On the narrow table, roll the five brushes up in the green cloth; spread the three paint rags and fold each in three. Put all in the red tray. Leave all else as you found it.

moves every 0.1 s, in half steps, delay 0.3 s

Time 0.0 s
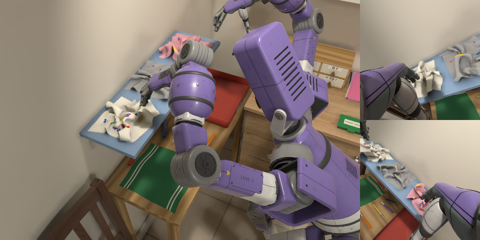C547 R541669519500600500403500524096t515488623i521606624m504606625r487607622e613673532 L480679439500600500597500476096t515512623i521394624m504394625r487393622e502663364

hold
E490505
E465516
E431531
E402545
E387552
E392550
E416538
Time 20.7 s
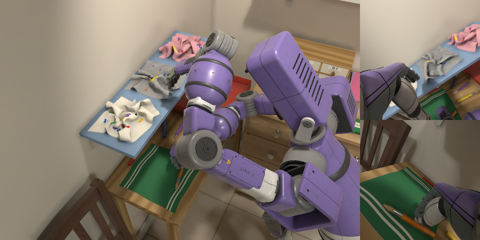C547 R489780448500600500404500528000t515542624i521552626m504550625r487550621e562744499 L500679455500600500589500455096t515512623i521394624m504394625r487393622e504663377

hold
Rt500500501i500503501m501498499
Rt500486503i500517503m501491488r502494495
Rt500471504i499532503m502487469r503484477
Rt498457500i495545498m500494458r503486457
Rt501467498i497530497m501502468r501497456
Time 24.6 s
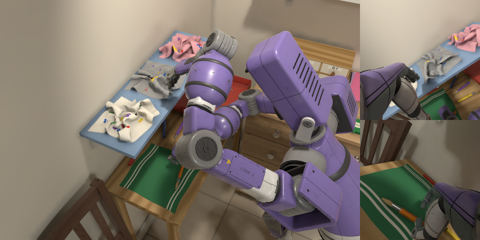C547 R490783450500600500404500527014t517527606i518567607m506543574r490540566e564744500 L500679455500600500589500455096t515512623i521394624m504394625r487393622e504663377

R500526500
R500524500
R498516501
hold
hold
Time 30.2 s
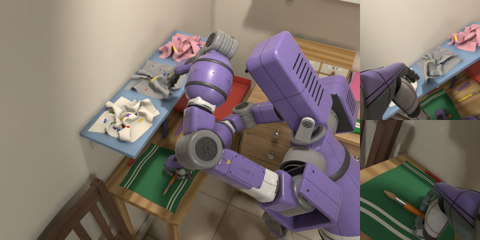C547 R482792442500600500411500546006t518531607i518560608m506544564r489542557e556749486 L500679455500600500589500455096t515512623i521394624m504394625r487393622e504663377

Rm500500505r501499503
Rr500500502
hold
Rr500500501
hold
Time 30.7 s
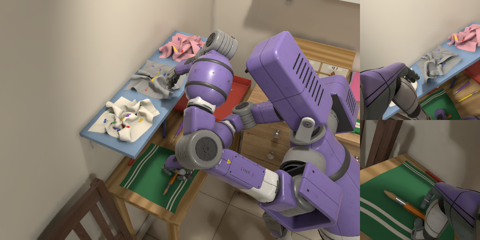C547 R482792442500600500411500546015t518526607i517567608m506544573r490540565e556749486 L500679455500600500589500455096t515512623i521394624m504394625r487393622e504663377

R500498500
R501486502
R500472504
R500468504
R502472508
R508482525e506488526
R514490546
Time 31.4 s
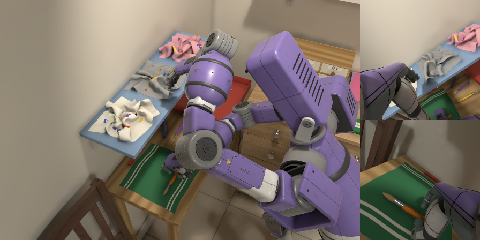C547 R482788442500600500411500546015t518526607i517567608m506543574r490540566e556748486 L500679455500600500589500455096t515512623i521394624m504394625r487393622e504663377

R520494562500502500500
R523496571
R525496577
R526496583e548488561
R527498585500502500500e551484557
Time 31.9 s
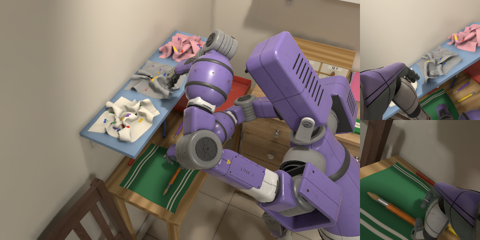C547 R484784450500600500411500546015t518526607i517567608m506543574r490540566e560746494 L500680455500600500589500455096t515512623i521394624m504394625r487393622e504663377

R527496585e553486552
R527496585e556486548
R525498581e553484543
R523498576500502500500e549484536
R520502566e543486528
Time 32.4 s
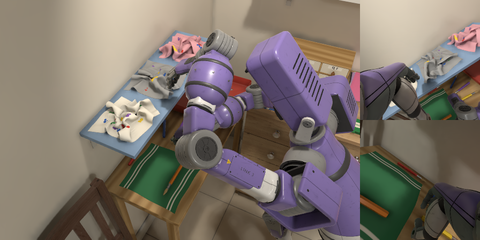C547 R492783474499600500412499547015t518526607i517567608m506543574r490540566e574743510 L500679455500600500589500455096t515512623i521394624m504394625r487393622e504663377

R514518549
R508534534
R505526518
R502508504
hold
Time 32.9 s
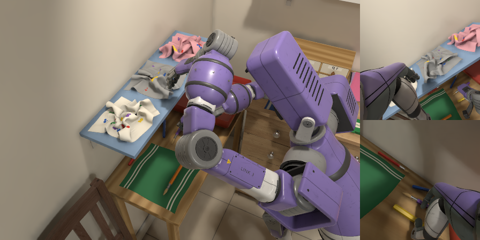C547 R498784493500600500412500548015t518526607i517567608m506543574r490540566e586740519 L500679455500600500589500455096t515512623i521394624m504394625r487393622e504662377

R500500500
R500502500
R500510500
R499518498
R499522498
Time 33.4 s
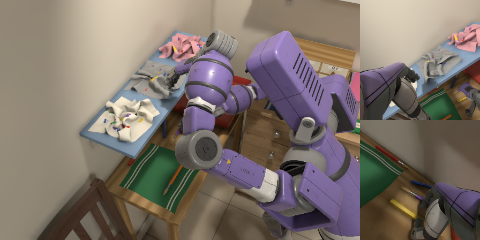C547 R499787495500600500412500548015t518526607i517567608m506543574r490540566e588741519 L500679455500600500589500455096t515512623i521394624m504394625r487393622e504662377

R499522498
hold
R500504500
hold
hold
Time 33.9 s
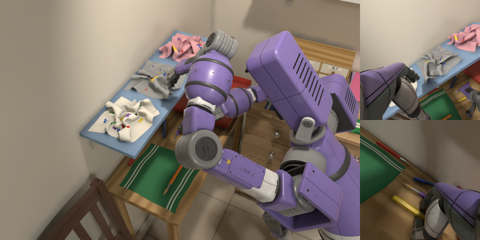C547 R499792495500600500412500548015t518526607i517567608m506543574r490540566e589742518 L500679455500600500589500455096t515512623i521394624m504394625r487393622e504662377

R500502500
R500504500
hold
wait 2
R500502500
R500504500
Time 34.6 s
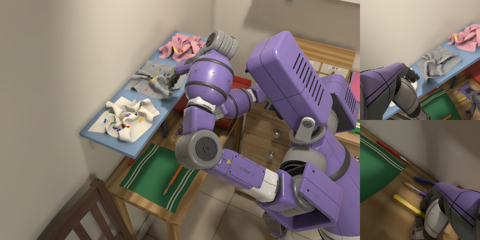C547 R499793495500600500412500548015t518526607i517567608m506543574r490540566e589743518 L500679455500600500589500455096t515512623i521394624m504394625r487393622e504662377

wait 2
Rt500503500i500497500
R500502500t500505500i501495500
hold
Rt500503500i501495500
Rt500502500i500495500
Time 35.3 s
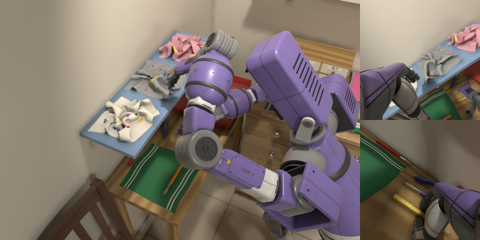C547 R499793495500600500412500548014t518526607i517567608m506543574r490540566e589743518 L500679455500600500589500455096t515512623i521394624m504394625r487393622e504662377

Rt500502500
Rt500503500i500496500
Rt500501500i500498500
Rt500501499i500498499r500500499
Rt500502498i500497498m500500497r500500497
hold
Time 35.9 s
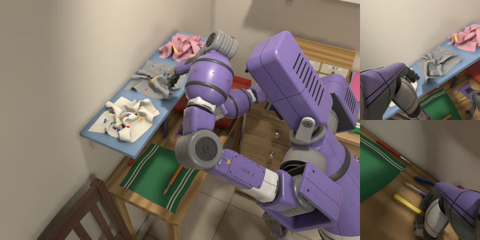C547 R499793495500600500412500548004t518532607i518559608m506543574r490540566e589743518 L500679455500600500589500455096t515512623i521394624m504394625r487393622e504662377

Rt501503499i501496499m500500497r500500497
Rt500503499m500500497r500500497
Rm500500497r500500497
Rm500500497r500500497
hold
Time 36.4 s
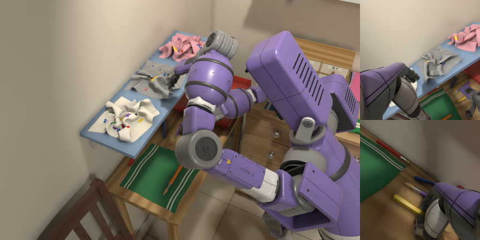C547 R499793495500600500412500548003t518533606i518558607m506543571r490540563e589743518 L500679455500600500589500455096t515512623i521394624m504394625r487393622e504662377

R500494500m500500497r500501498
R500488500
R498480501
R497476495m500501499r500502499
R489470470
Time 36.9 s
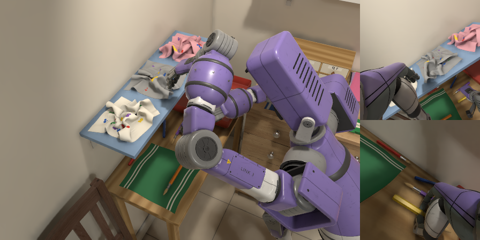C547 R499793495500600500412500548002t518534606i519558608m506544567r490540559e589743518 L500679455500600500589500455096t515512623i521394624m504394625r487393622e504662377

R478466444e453496483
R470478428e441500472
R468492420
R468500418500498500500
R465500412500498500500
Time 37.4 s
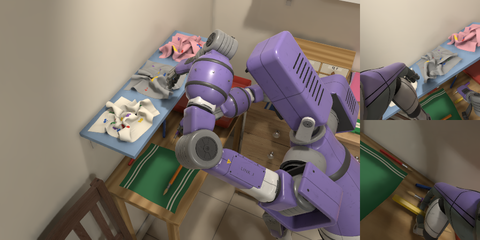C547 R496786489500600500412500548003t518534606i519558608m506544564r490543557e584742516 L500679455500600500589500455096t515512623i521394624m504394625r487393622e504663377

R465500412500498500500
R468500413500498500500e443502444
R468500415
R469498421500498500500
R471500425
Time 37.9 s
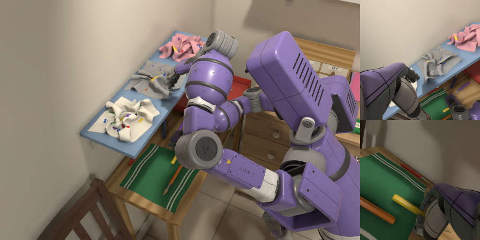C547 R487785466500600500412500547003t518534606i519558608m506544564r490543557e567745503 L500679455500600500589500455096t515512623i521394624m504394625r487393622e504663377

R475502432
R480506452
R486512469e486498476
R493518477
R493520481
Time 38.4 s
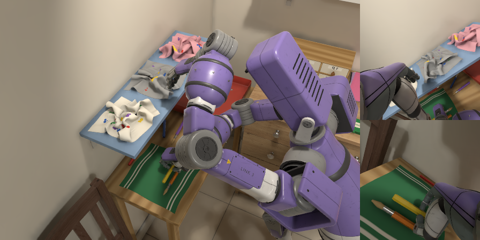C547 R479785444500600500411500546003t518534606i519558608m506544564r490543557e554745486 L500679455500600500589500455096t515512623i521394624m504394625r487393622e504663377

R496512488t501502499i500495497
hold
R500500500
hold
Ri501497499
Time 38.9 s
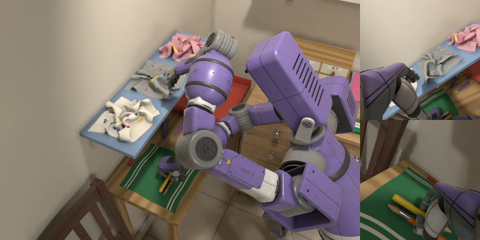C547 R476789438500600500411500546003t518534606i518558608m506544564r490543557e552746481 L500679455500600500589500455096t515512623i521394624m504394625r487393622e504663377

Rt500501500i500499500
Rt500499500i500501500
Rt500498500
Rt500498500i500502499
Rt500497500i500502499
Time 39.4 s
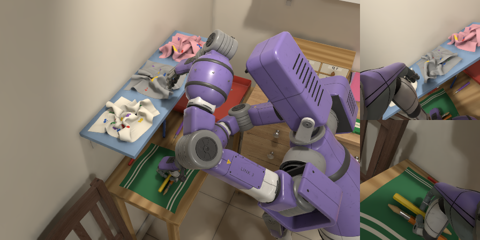C547 R476789438500600500411500546003t518533606i518558608m506544564r490543557e552746481 L500679455500600500589500455096t515512623i521394624m504394625r487393622e504663377

Rt499495500i499506500m500500502r500499501
Ri499507500m500499505r500498505
Rm500499507r500499505
Ri500502500m500500506r500499506
Rm500500504r500499504
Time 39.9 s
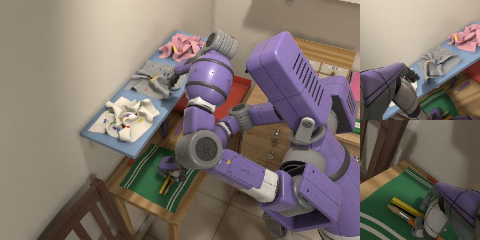C547 R476789438500600500411500546010t518529606i518562607m506544565r490543557e552746481 L500679455500600500589500455096t515512623i521394624m504394625r487393622e504663377

Rr500499503
Rm500500502
Rr500500501
hold
R501498502
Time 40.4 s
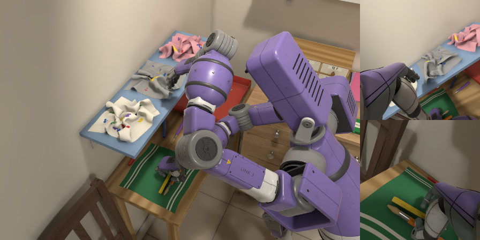C547 R476789438500600500411500546014t517527606i517567607m506543574r490540566e552746481 L500679455500600500589500455096t515512623i521394624m504394625r487393622e504663377

R500482509
R500468518
R505476536500498500500
R507490555
R510498569500498500500e529494553
R513500574e532492555
R512500581500498500500e536494558
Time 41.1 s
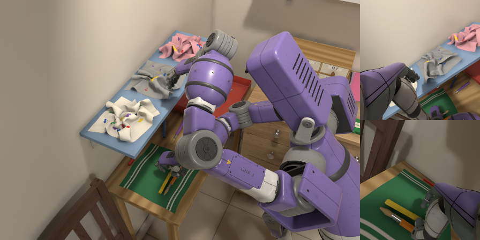C547 R477784442500600500411500545014t517527606i518567607m506544574r490540566e553745484 L500679454500600500589500455096t515512623i521394624m504394625r487393622e504663377

R514500585e540494556
R513498588500498500500e543490554
R515498591
R515500588500498500500
R516500593
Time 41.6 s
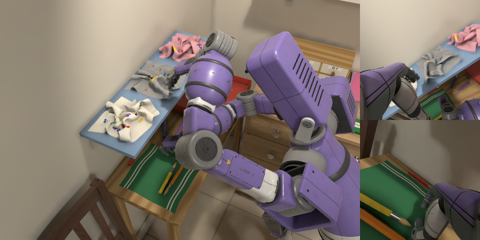C547 R480784463500600500410500544014t517527606i518567607m506544574r490540566e562743500 L500680455500600500589500455096t515512623i521394624m504394625r487393622e504663377

R513500588500498500500
R514500585e539482537
R513500579500498500500
R511502571
R508518556
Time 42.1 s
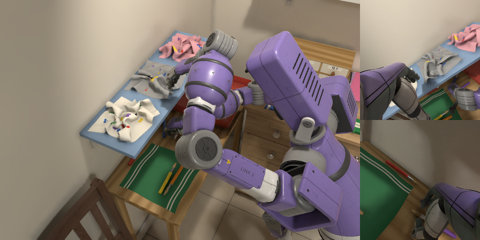C547 R484784488500600500409500542014t517527606i518567607m506544574r490540566e575740512 L500679455500600500589500455096t515512623i521394624m504394625r487393622e504663377

R507536541
R504536521
R501528506
R500522500
R499516498
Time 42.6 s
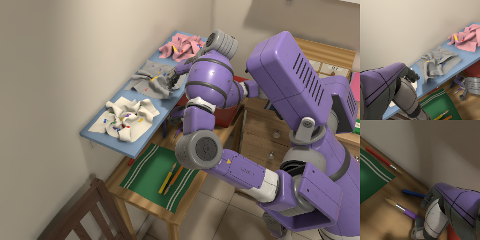C547 R487788506500600500409500541014t517527606i518567607m506544574r490540566e582739517 L500679455500600500589500455096t515512623i521394624m504394625r487393622e504663377

R499510498
R500504500
hold
hold
Rt500505500i500496500
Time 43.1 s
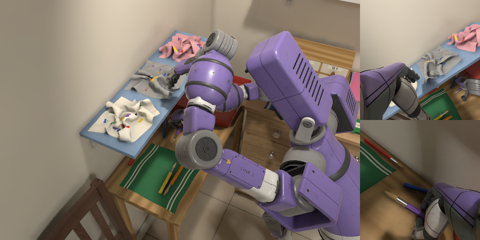C547 R487793506500600500409500541014t517527606i518567607m506544574r490540566e583741516 L500679455500600500589500455096t515512623i521394624m504394625r487393622e504663377

hold
Ri500495500
Rt500502500i500495500
hold
Rt500502500i500495500
Rt500503500i500495500
